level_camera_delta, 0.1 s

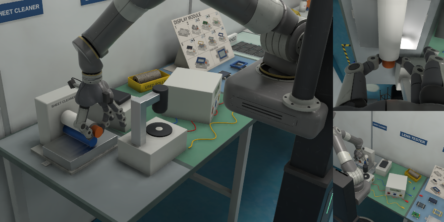R -204 651 1071, 0 100 1, 61 -1 79, 27, tips 0 -26 175, 30 100 175, 0 24 177, -30 95 176. Base. Camera 769, 2 47 88, 100 -3 0

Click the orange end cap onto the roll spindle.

R500497500500500500502t500498500i500500500m500502500r500500500 B500500500
